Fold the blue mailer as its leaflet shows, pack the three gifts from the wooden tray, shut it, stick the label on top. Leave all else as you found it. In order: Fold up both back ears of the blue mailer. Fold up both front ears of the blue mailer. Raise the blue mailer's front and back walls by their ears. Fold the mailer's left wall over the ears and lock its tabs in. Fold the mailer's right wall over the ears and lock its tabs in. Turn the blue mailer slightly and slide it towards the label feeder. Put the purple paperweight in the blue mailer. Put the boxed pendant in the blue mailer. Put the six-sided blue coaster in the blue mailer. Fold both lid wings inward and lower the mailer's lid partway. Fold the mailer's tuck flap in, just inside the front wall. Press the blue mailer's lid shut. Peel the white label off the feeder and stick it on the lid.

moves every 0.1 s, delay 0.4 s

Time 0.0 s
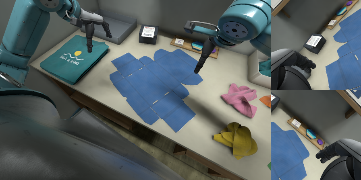C558 R560572329500600500555500584096t515488623i521606624m504606625e599538258 L463575357500600500445500416096t515512623i521394624m504394625e399570310 E534558

hold
E493490
E474466
E449433
E425401
E411381
E408378
E419393
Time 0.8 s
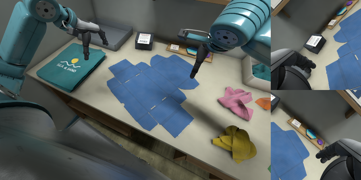C553 R554573331500600500550500587096t515488623i521606624m504606625e597540263 L456576354500600500450500413096t515512623i521394624m504394625e395571302 E530553

E441422
hold
hold
hold
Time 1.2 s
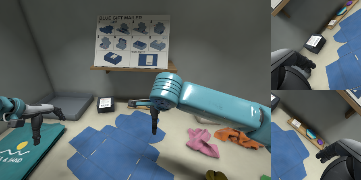C529 R520582338500600500520500598096t515488623i521606624m504606625e583548287 L420584329500600500480500402096t515512623i521394624m504394625e378580261 E512529

hold
hold
hold
hold
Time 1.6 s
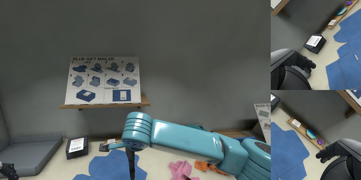C513 R498588339500600500500500600096t515488623i521606624m504606625e569554301 L401591309500600500501500400096t515512623i521394624m504394625e374586234 E500513

hold
Li498500500m500512501
Li496500500m500543488
Li495500500m501558464
Lm502543455
Li498500500m502520466
Lm501505485
